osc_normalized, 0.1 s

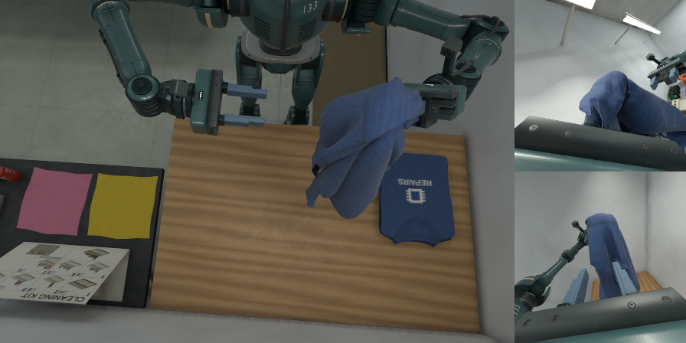R 490 -48 1483, 1 100 -8, 100 -1 1, 45. L 521 174 1545, 53 -76 37, -39 -61 -69, 6. Base. Camera 731 -31 2018, -22 -2 -98, -7 100 -1

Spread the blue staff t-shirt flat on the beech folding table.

[0.002, -0.033, 0.007, 0.026, -0.005, -0.033, 0.19, 0.045, -0.029, 0.029, 0.008, -0.009, 0.069, 0.90, 0.000, 0.000, 0.000]
